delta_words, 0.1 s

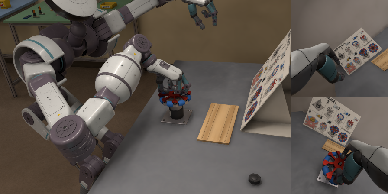R 29 702 1196, 6 100 6, 90 -3 -43, 25, tips 24 27 134, 25 89 135, 9 56 80. L 215 513 1457, 31 94 -11, -82 32 48, 22, tips 21 -29 153, 22 -87 155, 9 -55 92. Camera 815, -6 50 86, 99 13 0

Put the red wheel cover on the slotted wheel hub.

R down 1 ccw 6 close 15t501512496i502488495m500500501 L right 0 open 1t500500500i500501499m500500500
